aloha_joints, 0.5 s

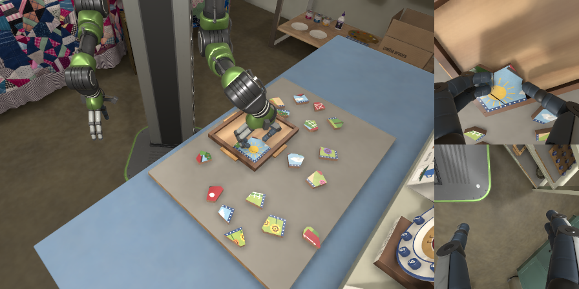R joints -8 -30 110 1 -106 1, 237 -196 714, 24 4 -97, 96 12 24, 126, tips 0 -75 146, 12 74 147, -12 74 147. L joints 15 -6 110 -41 -104 -96, 386 377 838, 0 0 -100, -34 94 0, 46, tips 0 32 129, 12 -31 131, -12 -31 131. Torso joints 646. Base. Camera 969 247 1496, -65 1 -76, -4 100 5
[0.264, -0.098, 1.926, -0.723, -1.817, -1.680, 0.37, 0.000, 0.032, 0.129, 0.012, -0.031, 0.131, -0.012, -0.031, 0.131, -0.143, -0.530, 1.924, 0.016, -1.847, 0.020, 1.00, 0.000, -0.075, 0.146, 0.012, 0.074, 0.147, -0.012, 0.074, 0.147, 0.646, 0.000, 0.000, 0.000]

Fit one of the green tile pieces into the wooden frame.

[0.248, -0.067, 1.950, -0.726, -1.820, -1.764, 0.37, 0.000, 0.032, 0.129, 0.012, -0.031, 0.131, -0.012, -0.031, 0.131, -0.143, -0.530, 1.924, 0.016, -1.847, 0.020, 1.00, 0.000, -0.075, 0.146, 0.012, 0.074, 0.147, -0.012, 0.074, 0.147, 0.646, 0.000, 0.000, 0.000]
